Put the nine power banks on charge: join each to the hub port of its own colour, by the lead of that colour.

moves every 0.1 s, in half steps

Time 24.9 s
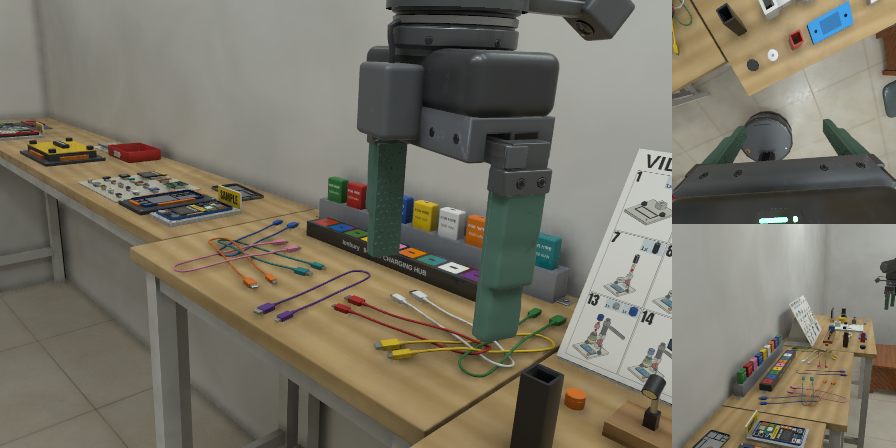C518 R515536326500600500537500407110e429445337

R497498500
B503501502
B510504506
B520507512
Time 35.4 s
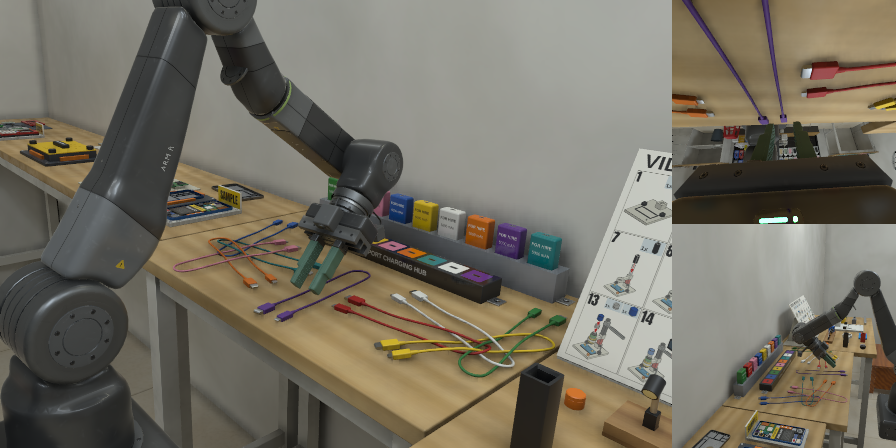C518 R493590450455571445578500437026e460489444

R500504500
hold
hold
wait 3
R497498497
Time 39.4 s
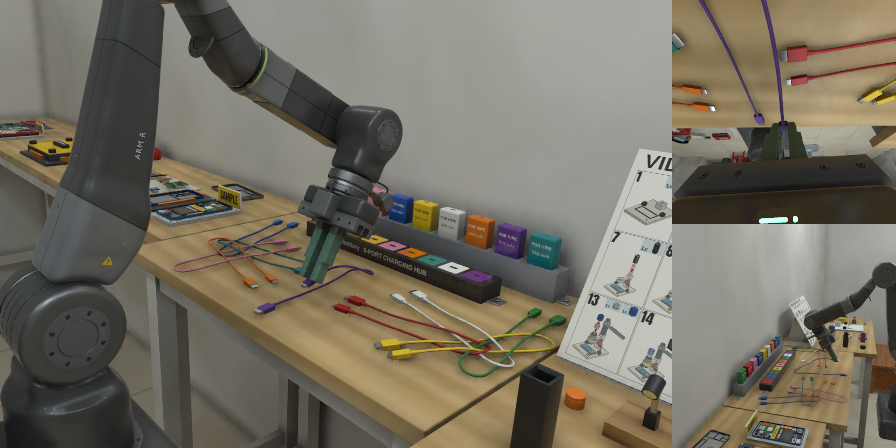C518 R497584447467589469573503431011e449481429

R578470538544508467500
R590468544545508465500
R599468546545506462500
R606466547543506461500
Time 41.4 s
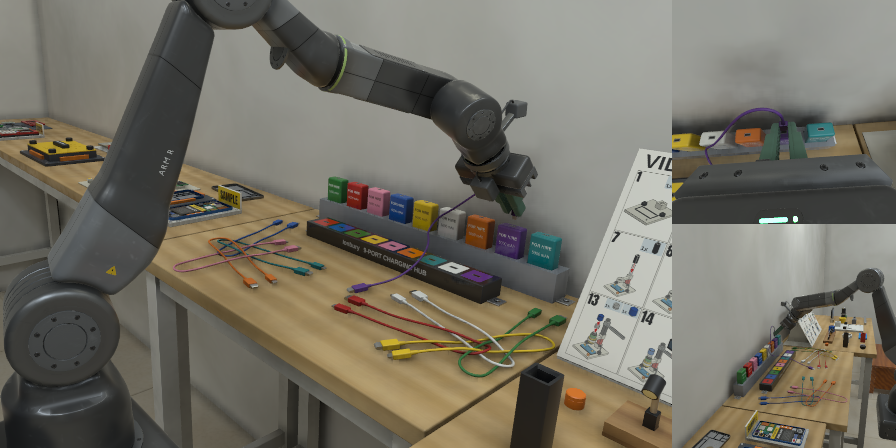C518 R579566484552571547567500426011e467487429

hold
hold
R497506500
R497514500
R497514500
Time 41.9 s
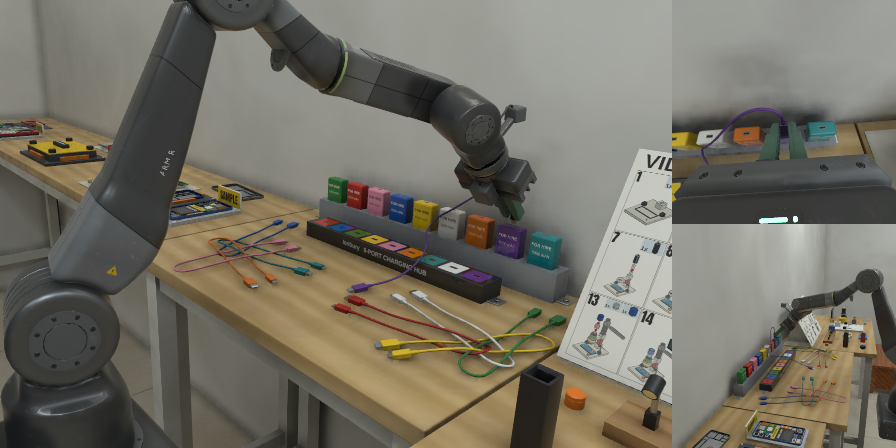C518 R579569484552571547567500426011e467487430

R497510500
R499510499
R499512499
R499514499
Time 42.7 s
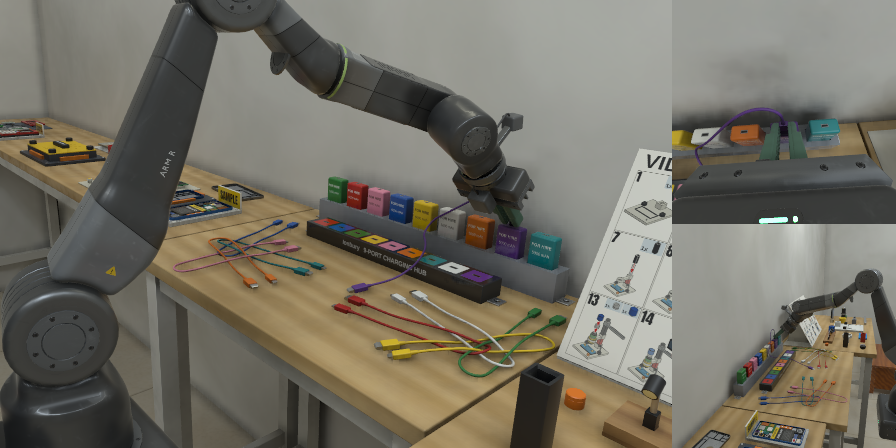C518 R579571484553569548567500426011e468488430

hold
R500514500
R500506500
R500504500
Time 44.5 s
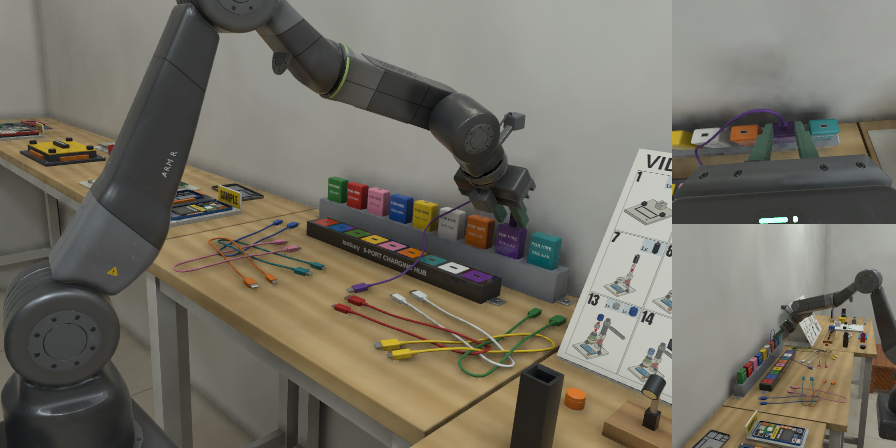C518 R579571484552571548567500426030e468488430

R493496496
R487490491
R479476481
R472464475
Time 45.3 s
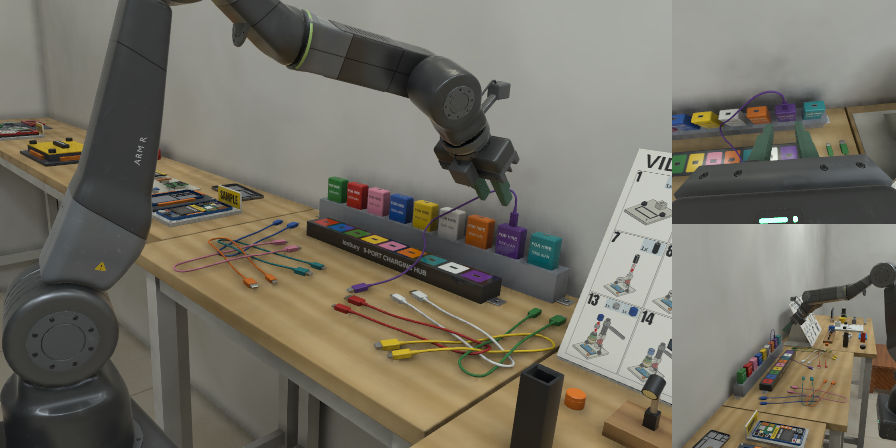C518 R566559474549574547567503425030e456481422

R437504489492502539500
R436522496487502547500
R438534500483504552500
R439538502480506552500
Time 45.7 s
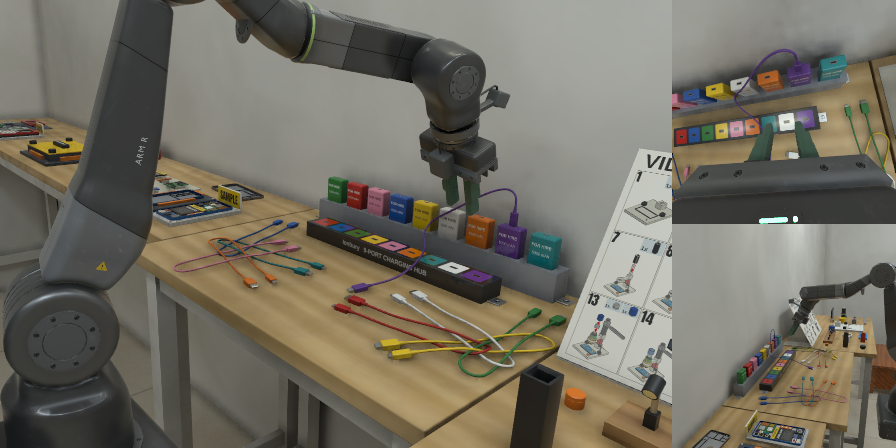C518 R553564473521590537561518423030e456481423

R442538502476506551500
R444538503473504551500
R445538501470504548500
R448538498467506546500
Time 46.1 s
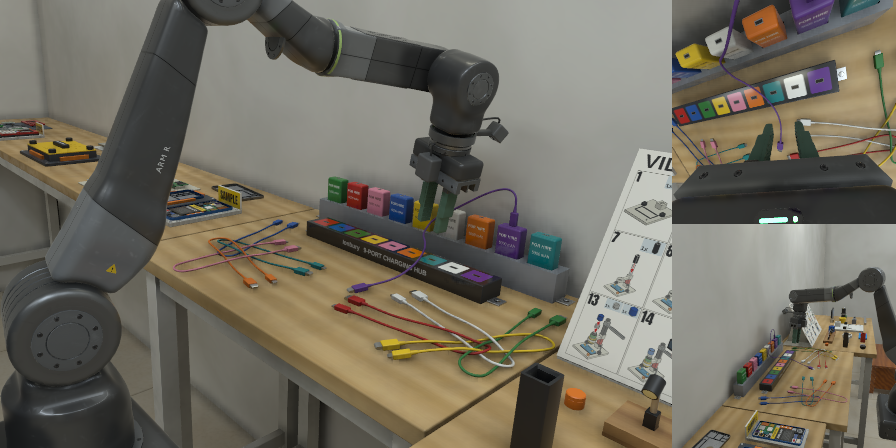C518 R541572474488598517550521416030e464486430

R449538500467506543500
R452538500465504541500
R453536498462504542500
R455536497461504537500
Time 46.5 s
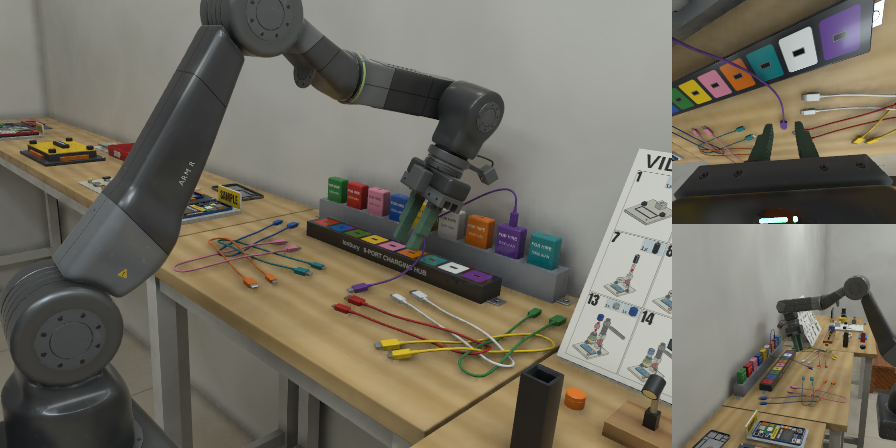C518 R531580473458591492542511410030e474495441

R459534498465502533500
R464532498469500528500
R474532496478500521500
R481530497488498513500
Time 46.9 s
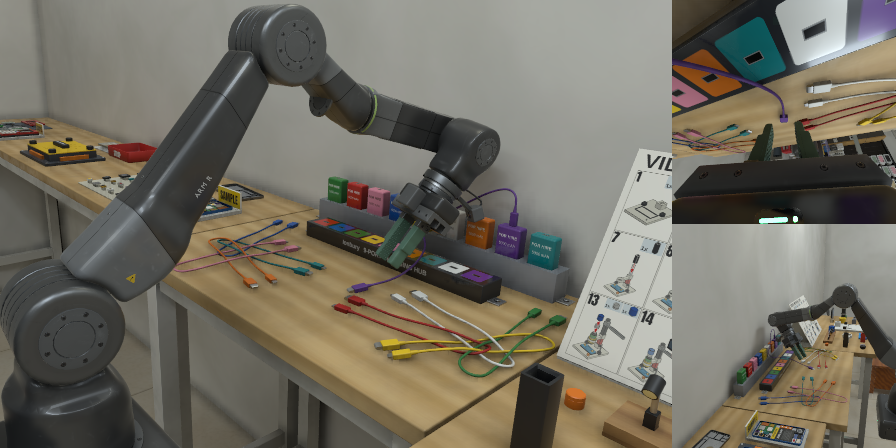C518 R525588473443578475540501408030e481503449

R487522496
R493512499499500501500
R499504499
R500504500
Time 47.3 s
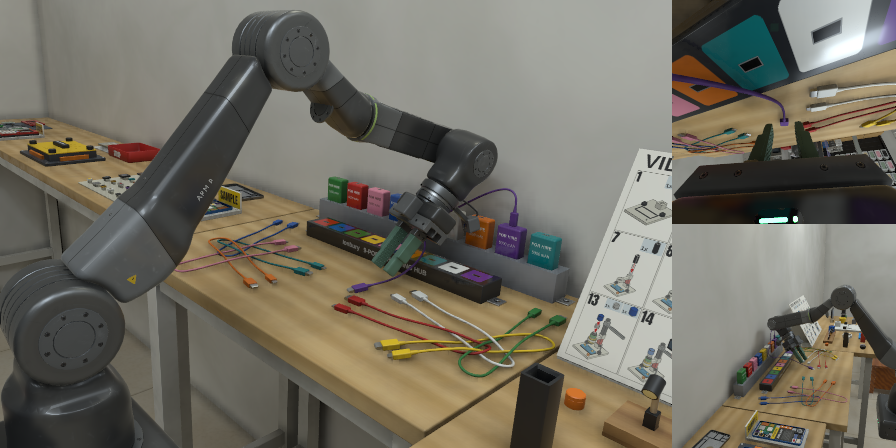C518 R524590473441577474541500409030e483505451

hold
R499500499
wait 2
R484504494500502500500
R471508487500506500500
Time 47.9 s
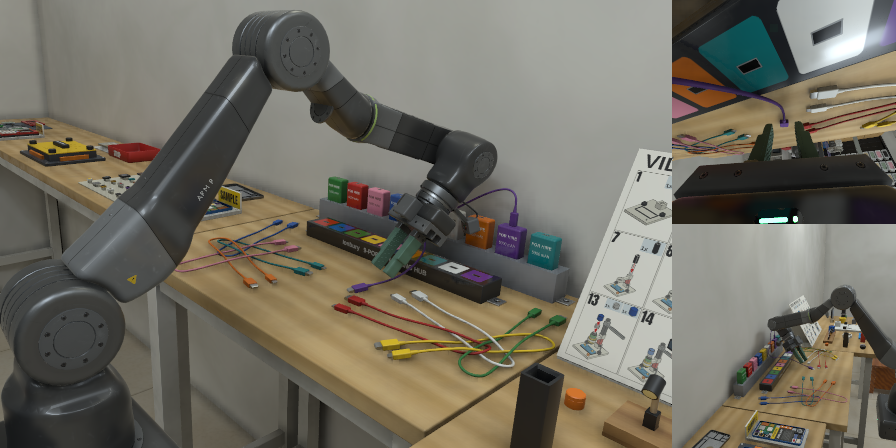C518 R523591472441577474540500408030e482505451

R464512483500508500500
R465514482500508500500
R471514484500506500500
R480512490500504500500
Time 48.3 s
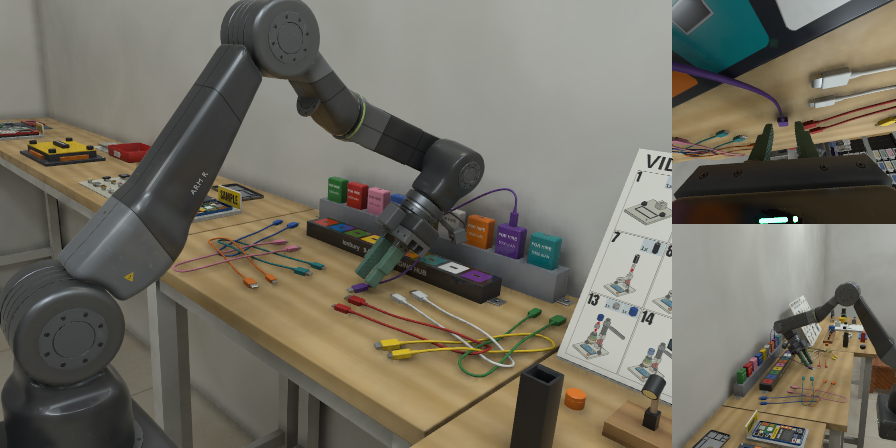C518 R516594469440577477535500406030e479501448

R490514496
R496512499
R499510499
R499508499
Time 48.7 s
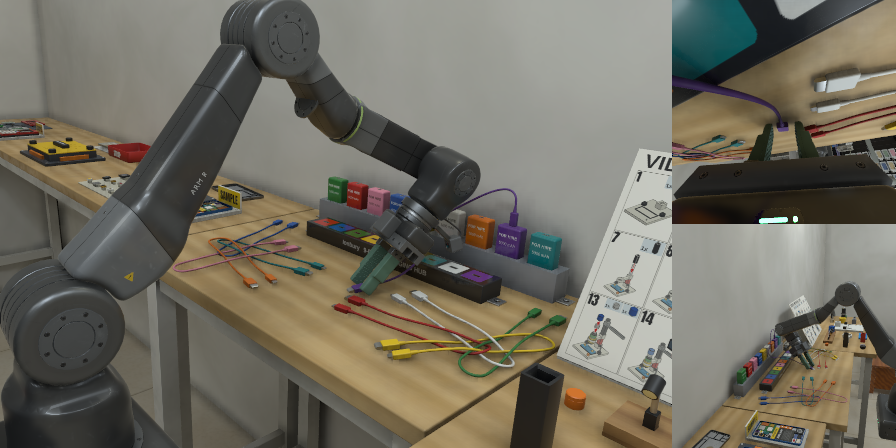C518 R514597468440576478534500406030e479501448

hold
hold
R500504500500502500470
R500502500
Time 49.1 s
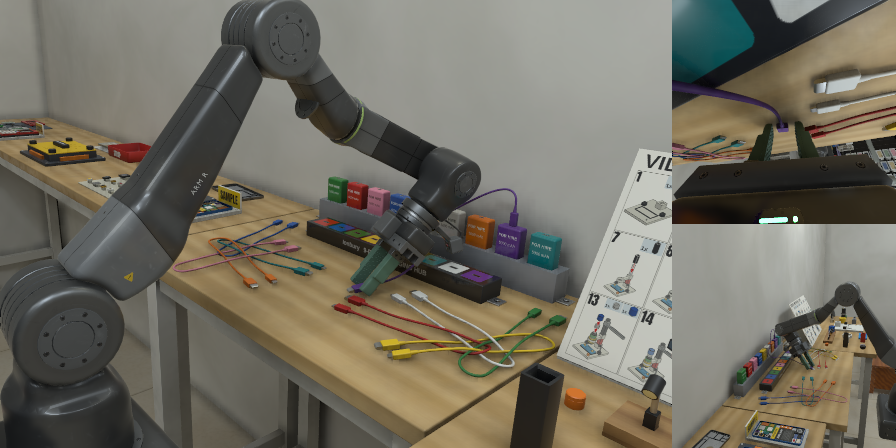C518 R514597469439576478534500406030e480502448

hold
hold
hold
hold
hold
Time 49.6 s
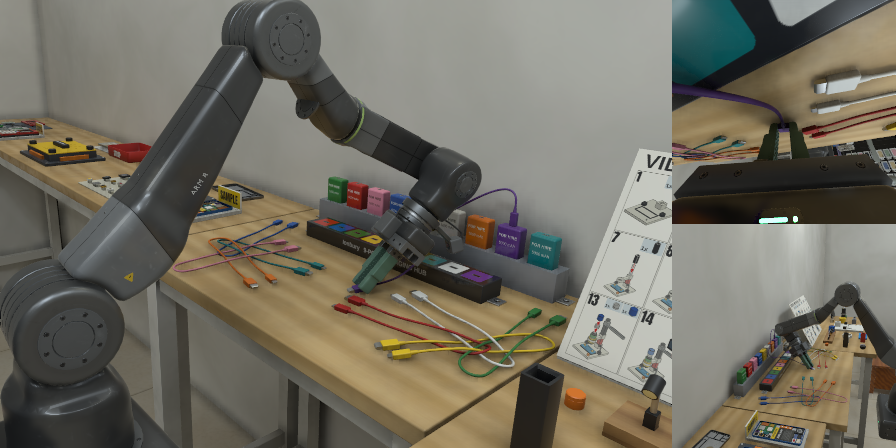C518 R515597469439576478533500406015e480502448

hold
R499494499
R499486499
R499474499
R499468499501500499500
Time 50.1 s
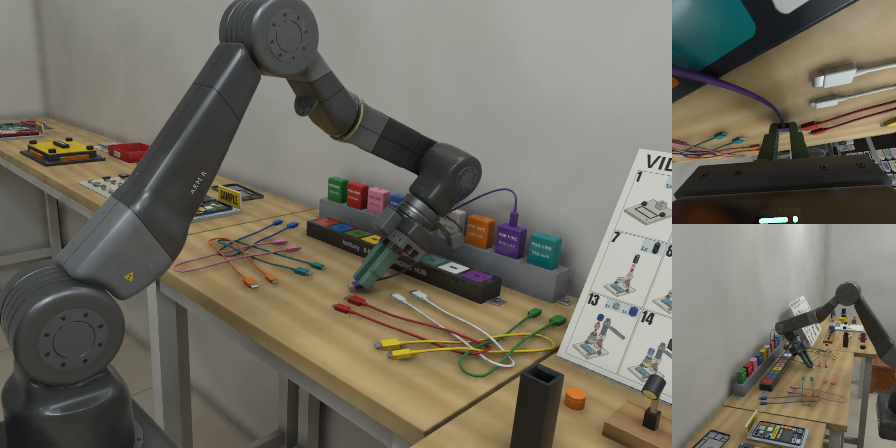C518 R515594469439576478533500406015e479500447

R506462500510500492500
R513462501521500486500
R521468500534500480500
R529476504544498475500
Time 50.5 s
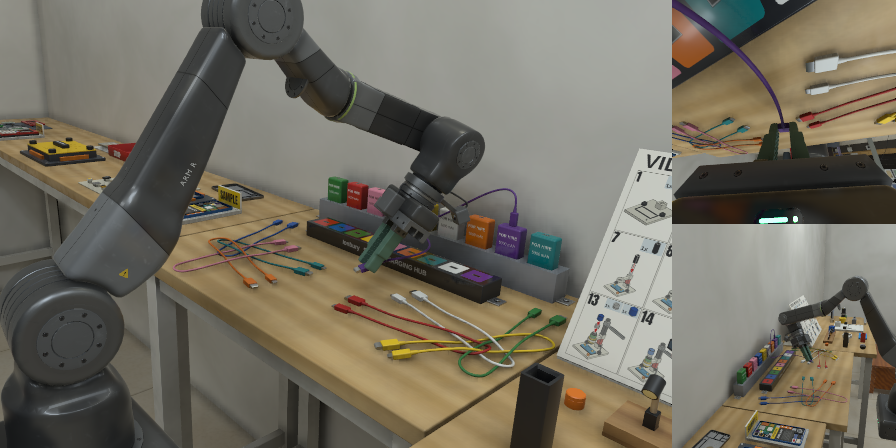C518 R517587469447584490534511407015e473494441

R534480504547498469500
R536484505546498466500
R540484504543498464500
R544484502543498461500
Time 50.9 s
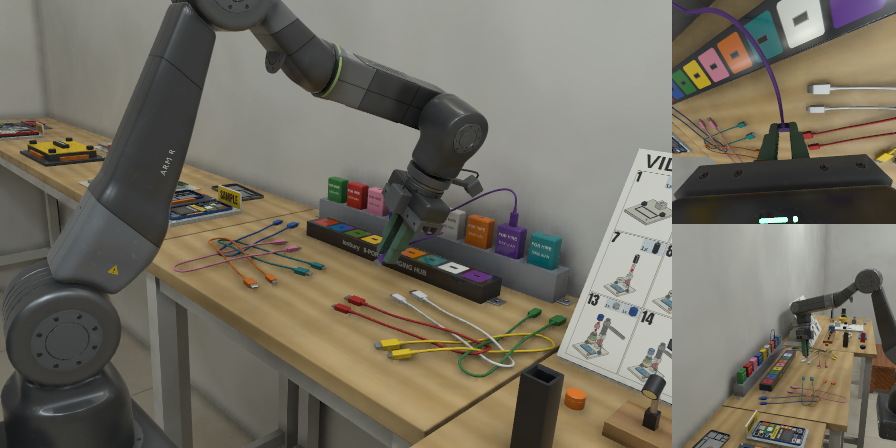C518 R526584470468593520541533415015e466487430

R545486501539498457500
R548486500536498454500
R551486500530498452500
R552486499527500449500
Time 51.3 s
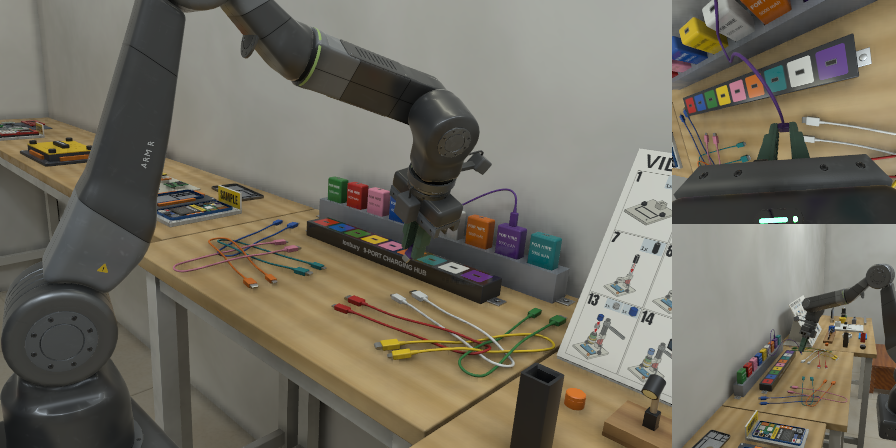C518 R537581470498589545555538426015e459482422

R554486497521502447500
R556488494517502445500
R559490494510504444500
R559494494504506445500
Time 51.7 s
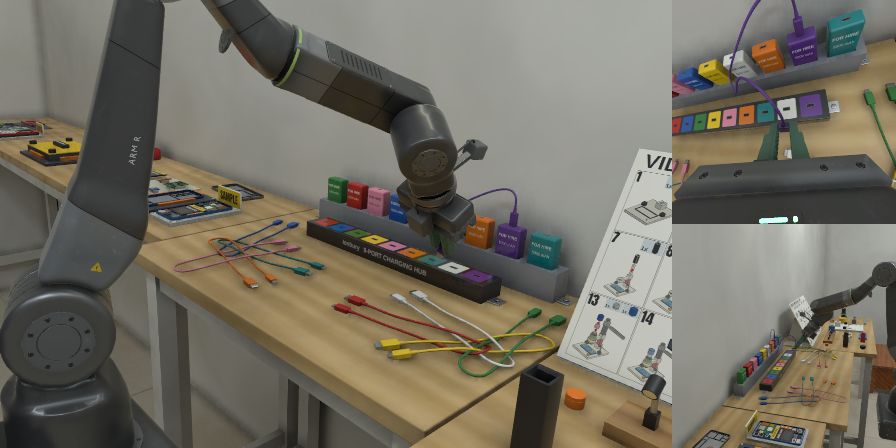C518 R549579469533576555567523429015e455480419

R555498496499506450500
R548504498495506461500
R538514502496504475500
R526520504497502489500
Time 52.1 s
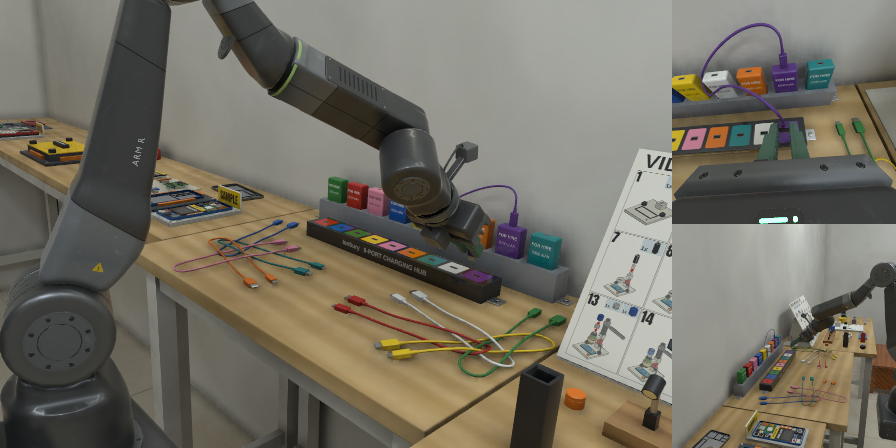C518 R560580469556564552568501426015e457481420

R514516502
R503508503
R499504501
R497502500
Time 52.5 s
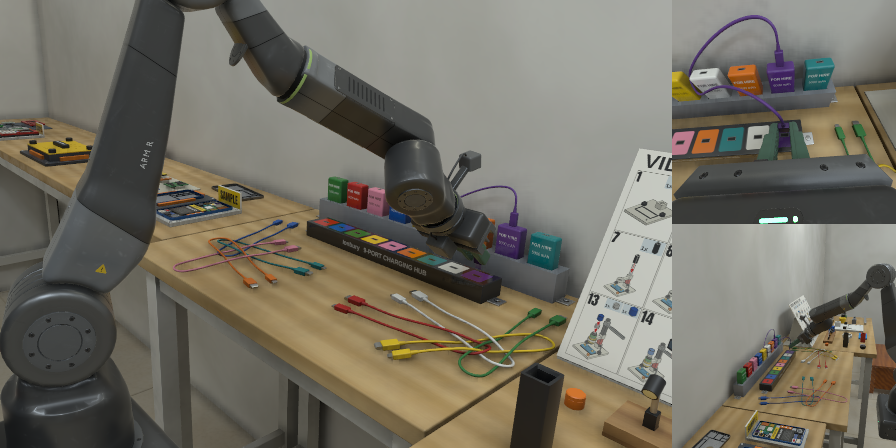C518 R562583469557564552567500426015e460483422

hold
hold
R499506499
R497512500
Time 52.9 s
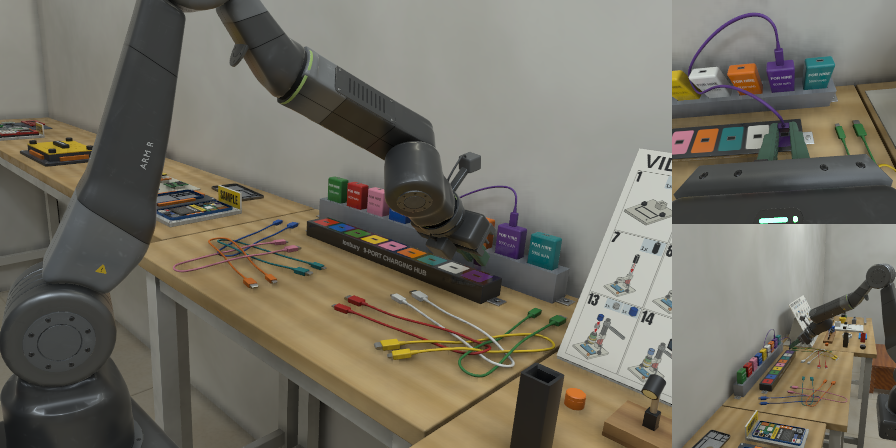C518 R562583469557564552567500426015e461483422

R497514500
R497510500
R499510499
R499510499
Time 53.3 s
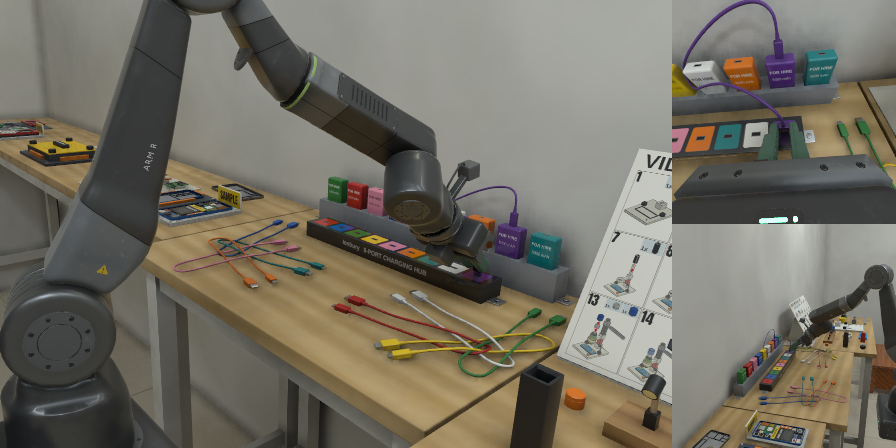C518 R562586469557564552567500426015e462484422

R499512499
R500516500
R500518500
R500520500
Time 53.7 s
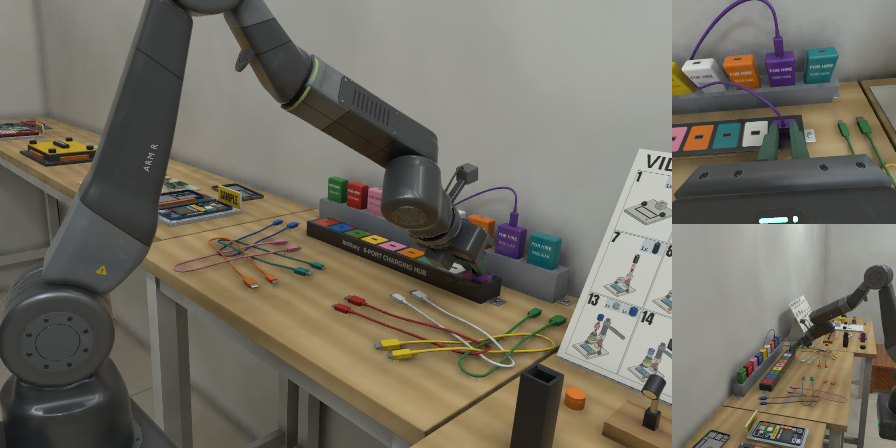C518 R562587469557563552568500426015e463484422

R500524500
R499524499
hold
R499522499
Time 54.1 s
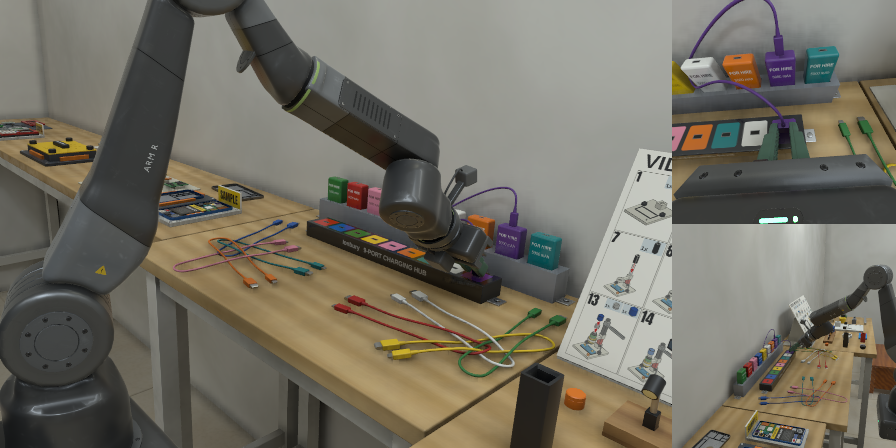C518 R562587469558562553568500426015e464484422

R499514499
R499508499
R499506499
hold
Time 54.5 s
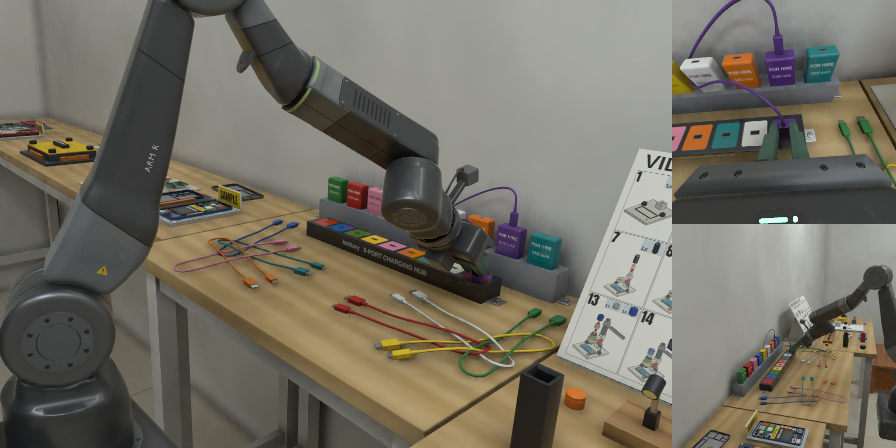C518 R562587469557563552568500426015e463484422

hold
R499508499
R499512499
R499518499
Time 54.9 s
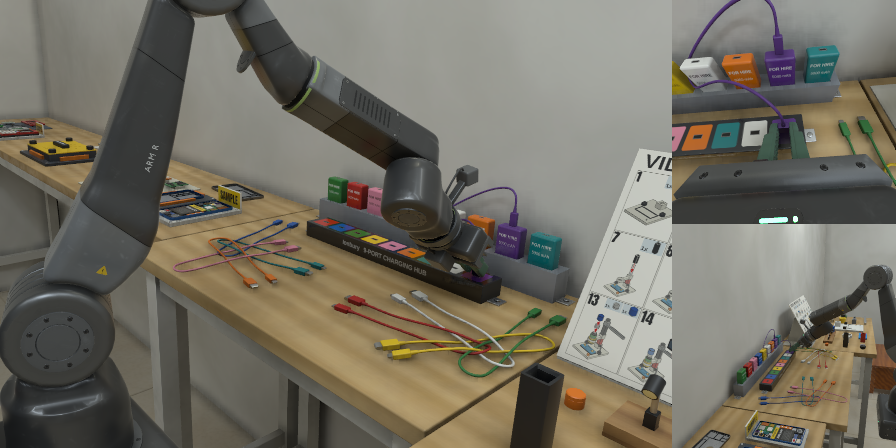C518 R562588469557563552568500426015e463484422

R499522499
R499524499
R499528499
hold
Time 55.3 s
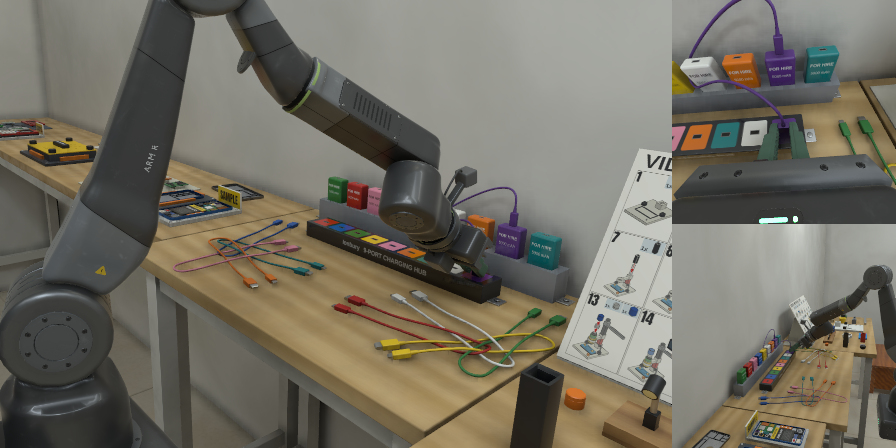C518 R562588469558562553568500426015e464484422

R499526499
R499516499
R499506499
R499502499
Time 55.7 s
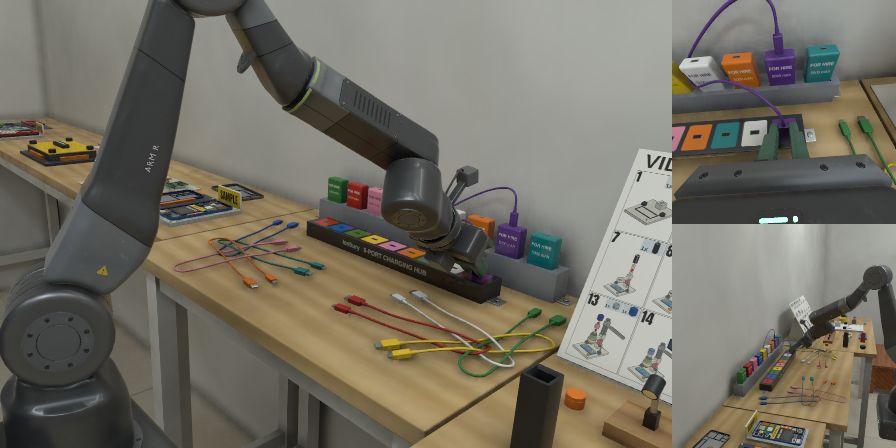C518 R562588469557564552568500426015e463484422

hold
hold
R499498499500500500500
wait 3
R499498499500500500511
hold
hold
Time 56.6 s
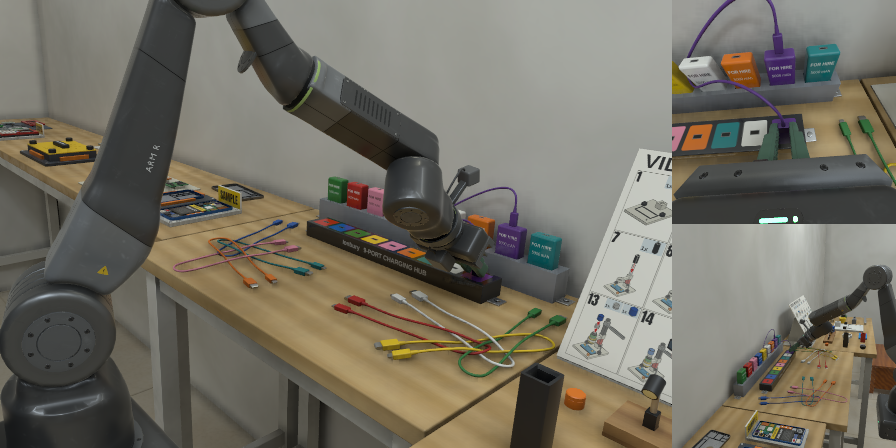C518 R562588469556564552568500426015e463484422

hold
hold
hold
hold
R493496496
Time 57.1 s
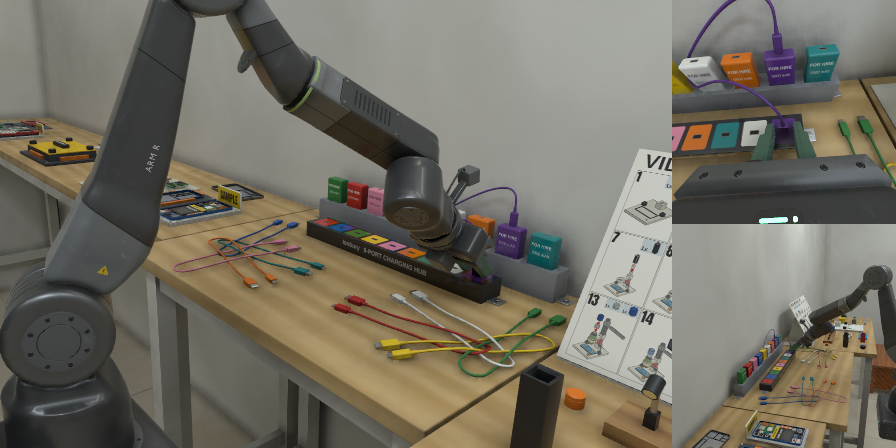C518 R562588469556564552568500426026e463484422

R487490491
R478478480
R469466472
R461458465
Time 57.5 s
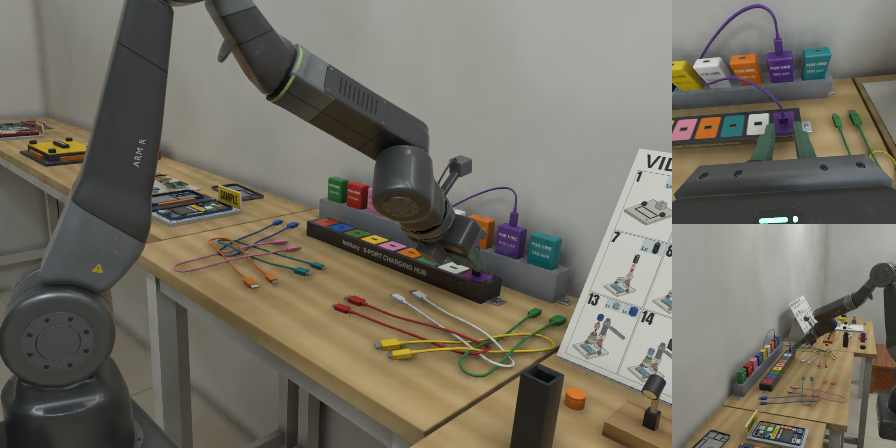C518 R557582465557564552568500426026e457481419

R456454465
R434458484499496504500
R411468509498488509500
R393484538495480514500
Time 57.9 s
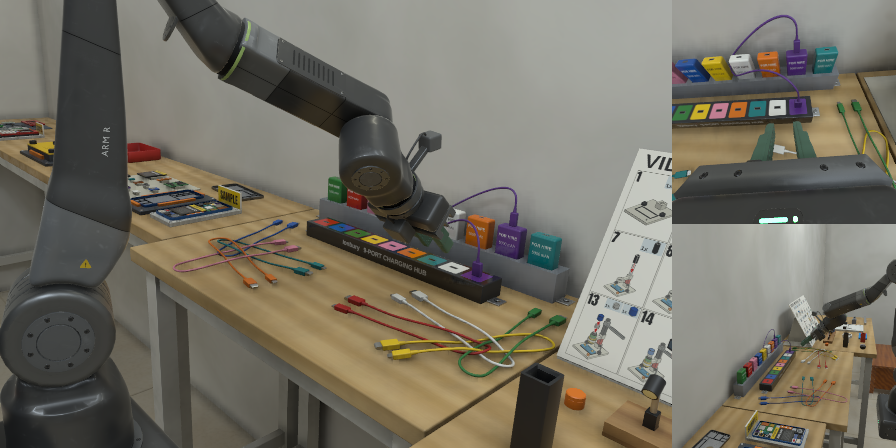C518 R541575463551567555572502430026e442477413

R382496556492474517500
R379502566490470520500
R379506568486468522500
R382508568483466522500
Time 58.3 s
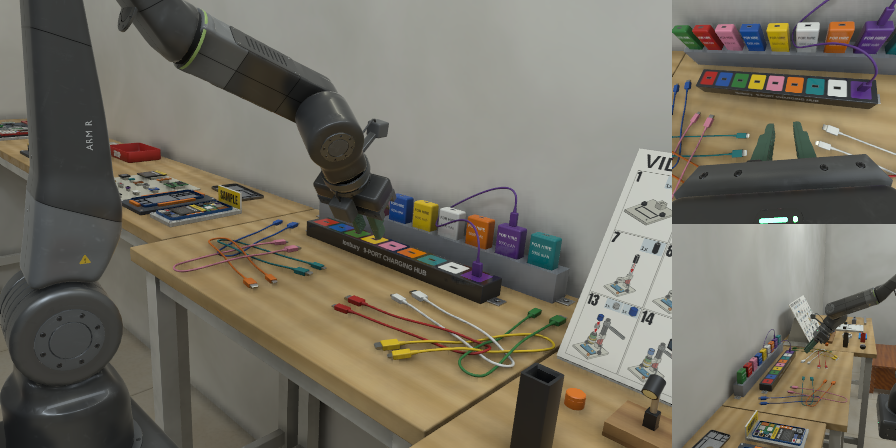C518 R515575477528578556585508447026e431475411

R382510568483466519500
R382510568480466517500
R382512568475466515500
R385512568472466513500
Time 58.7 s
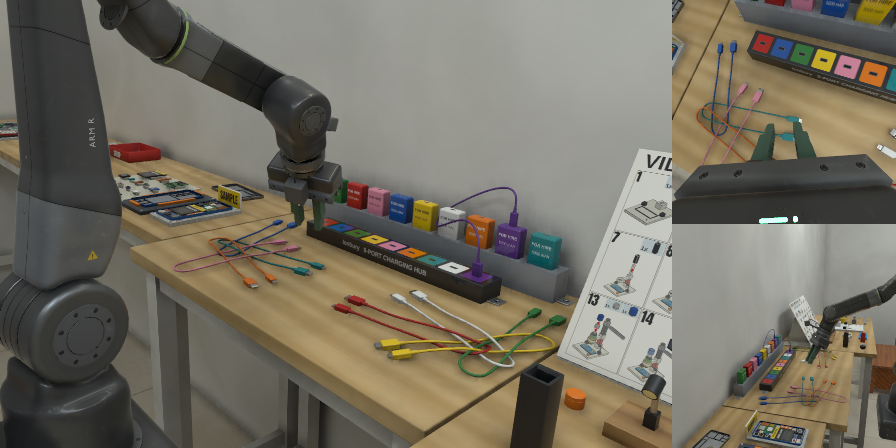C518 R490578491505589546594512467026e428475412

R387514568471466509500
R389516567471466506500
R390518568469468502500
R393518568469472496500
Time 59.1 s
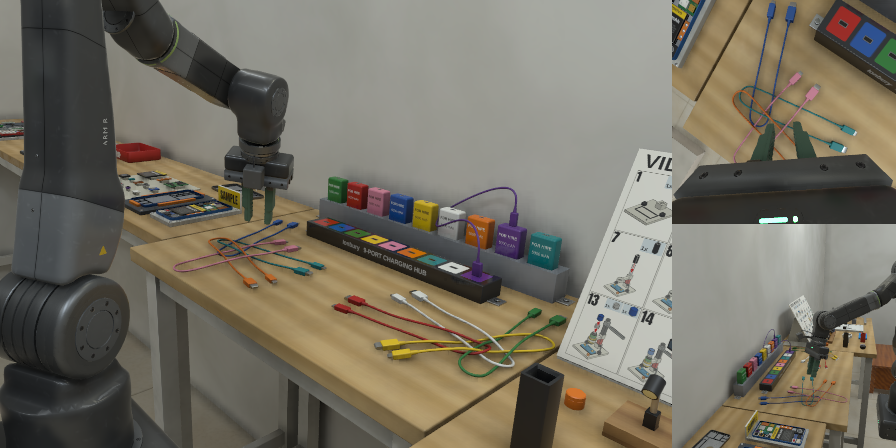C518 R466581506495597524599508488026e429476421

R394520566468474493500
R404522559473476491500
R419524551475482491500
R442524537483488492500
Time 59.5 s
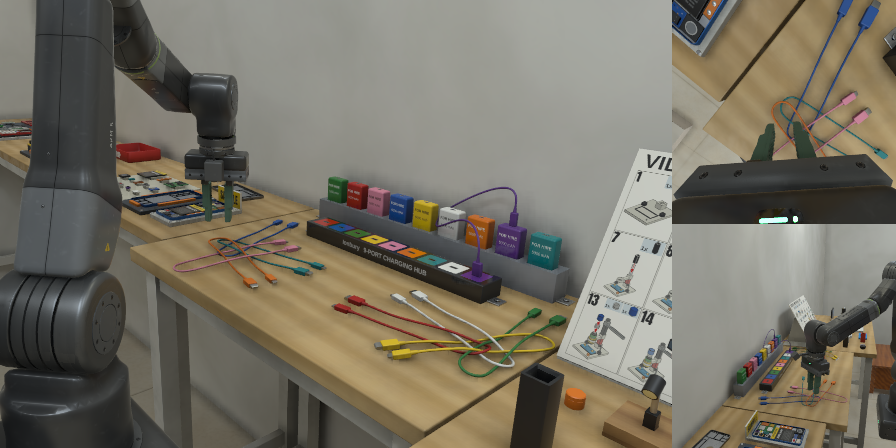C518 R447586518500600503600500502026e426480438

R463526523490490496500
R482518511
R494510503
R500504497
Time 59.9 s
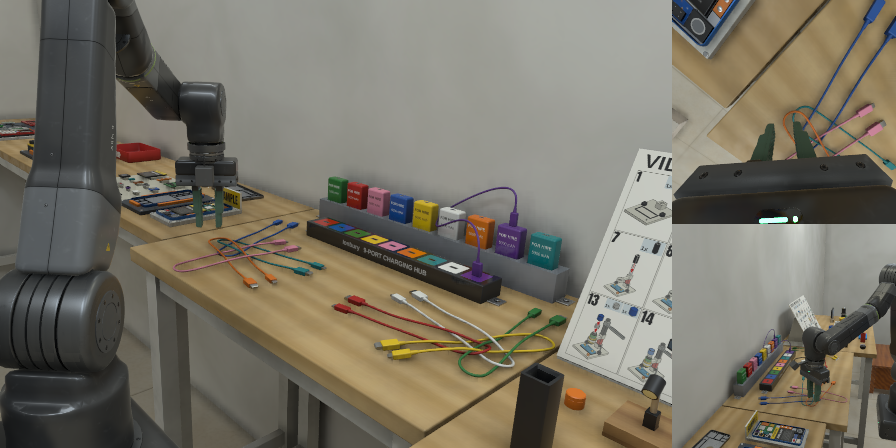C518 R443590520501600500600499506026e424482444

R500504497
hold
hold
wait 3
R504498498
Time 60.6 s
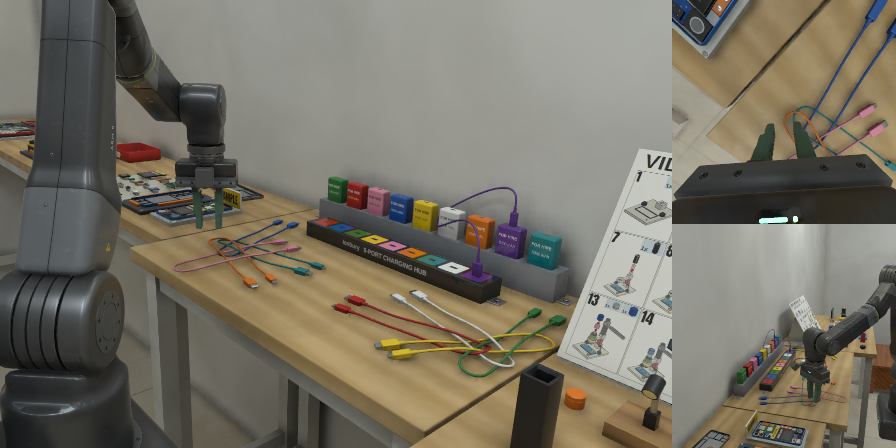C518 R443590520501600500600499506026e424482444

hold
hold
hold
R500500497500500500490
hold
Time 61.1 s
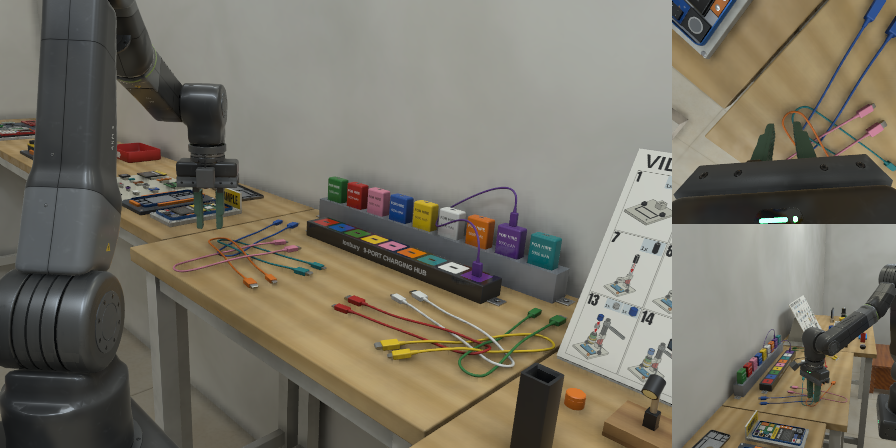C518 R444590520501600500600499506024e424482444

hold
hold
R500502497500494500500
R500512494499482501500
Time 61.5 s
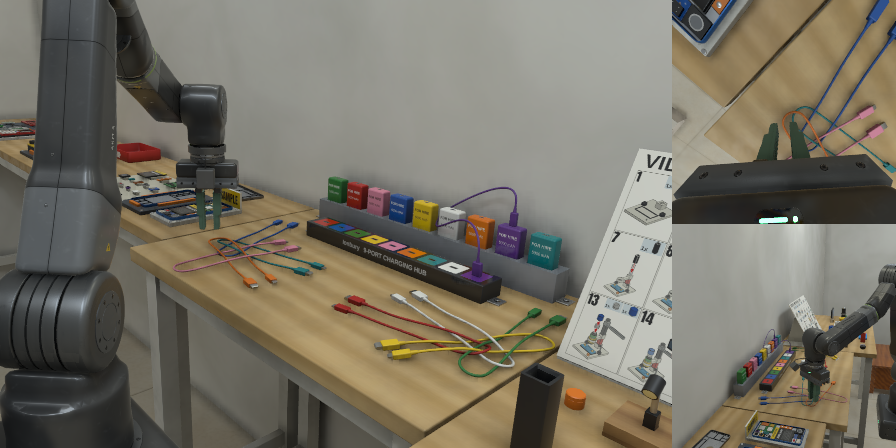C518 R444591520501600500600499509016e424482444

R500522492499474501500
R500526492500478500500
R501526493503486500500
R501524496
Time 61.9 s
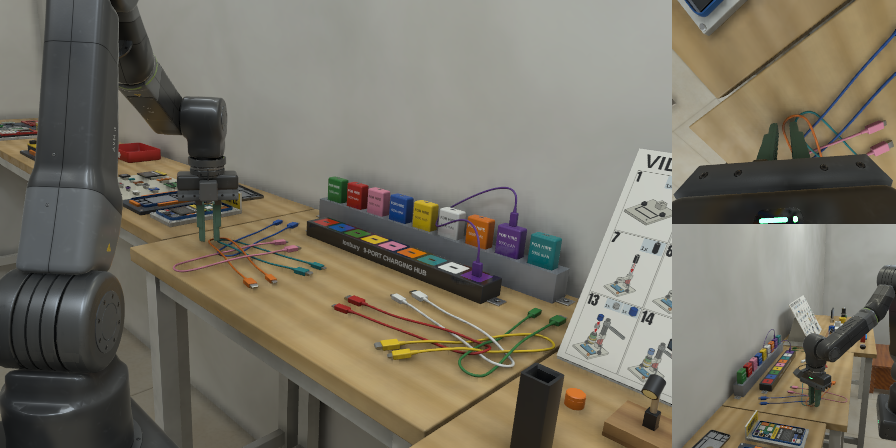C518 R444597519500600500597500523016e424483446

R500518497
R500514497
R500510497
hold
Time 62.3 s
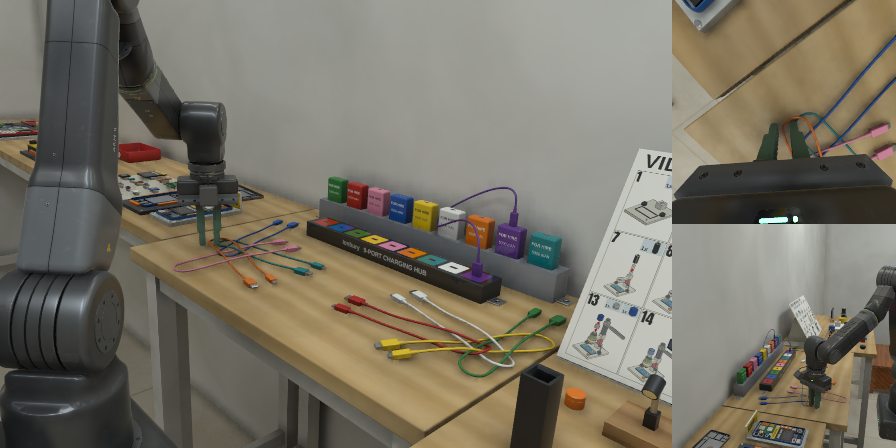C518 R444598519501600501597499523016e424483447

hold
R500504497499500501494
R500498497
hold
hold
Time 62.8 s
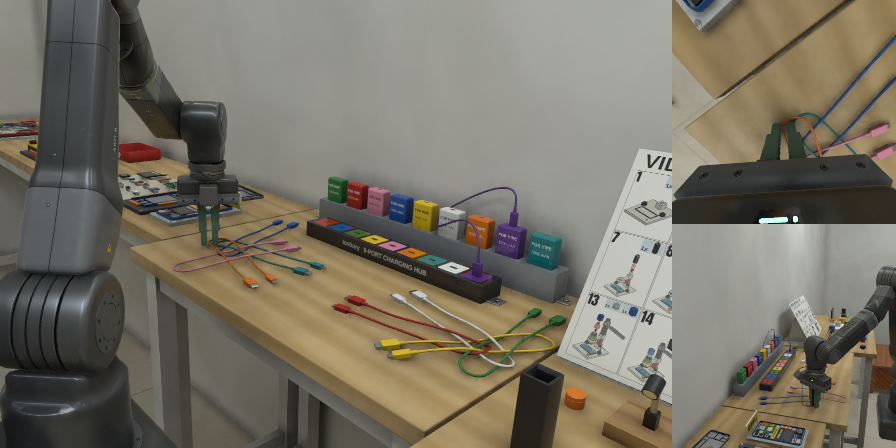C518 R444598519500600500597500523009e424483447

R500500500
R500504500
R500508497
R500510497
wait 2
R500506497499500501491
